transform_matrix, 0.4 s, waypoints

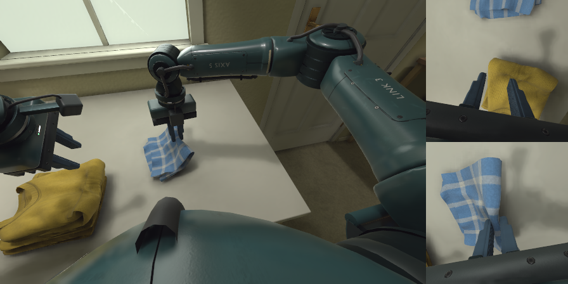R 456 7 874, -2 7 -100, 16 -99 -7, 12. L 374 218 954, 33 0 -94, -94 1 -33, 36. Base. Head -14 49. Camera 105 -19 1227, 64 -16 -75, -24 -97 0
right matrix: 0.987 0.157 -0.017 0.456 0.158 -0.985 0.066 0.007 -0.006 -0.068 -0.998 0.874; gripper: 0.012
left matrix: -0.008 -0.942 0.335 0.374 -1.000 0.009 0.001 0.218 -0.004 -0.335 -0.942 0.954; gripper: 0.036
base: 0.000 0.000 0.000
head: -0.239 0.847

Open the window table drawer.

right matrix: 0.995 0.101 -0.012 0.452 0.102 -0.994 0.042 0.033 -0.008 -0.043 -0.999 0.918; gripper: 0.006
left matrix: -0.008 -0.942 0.335 0.374 -1.000 0.009 0.001 0.219 -0.003 -0.335 -0.942 0.954
head: -0.241 0.847
